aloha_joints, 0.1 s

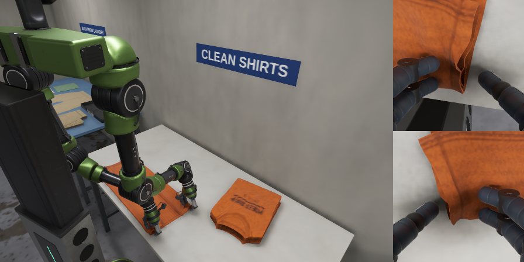R joints 2 -5 79 -31 -86 -66, 387 -272 22, 4 11 -99, 34 93 12, 39, tips 0 -28 145, 12 28 147, -12 27 147. L joints -74 5 68 25 -48 131, 173 -191 23, 4 11 -99, -34 -93 -12, 38, tips 0 29 146, 12 -27 147, -12 -27 147. Torso joints 820. Base. Camera -410 -733 1017, 77 39 -50, 45 -89 -1
[-1.292, 0.085, 1.184, 0.441, -0.833, 2.288, 0.30, 0.000, 0.029, 0.146, 0.012, -0.027, 0.147, -0.012, -0.027, 0.147, 0.031, -0.094, 1.382, -0.548, -1.499, -1.149, 0.31, 0.000, -0.028, 0.145, 0.012, 0.028, 0.147, -0.012, 0.027, 0.147, 0.820, 0.000, 0.000, 0.000]

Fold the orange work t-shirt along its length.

[-1.288, 0.092, 1.150, 0.455, -0.810, 2.268, 0.31, 0.000, 0.029, 0.145, 0.012, -0.027, 0.147, -0.012, -0.028, 0.147, 0.027, -0.082, 1.345, -0.548, -1.480, -1.134, 0.30, 0.000, -0.029, 0.145, 0.012, 0.027, 0.147, -0.012, 0.027, 0.147, 0.820, 0.000, 0.000, 0.000]
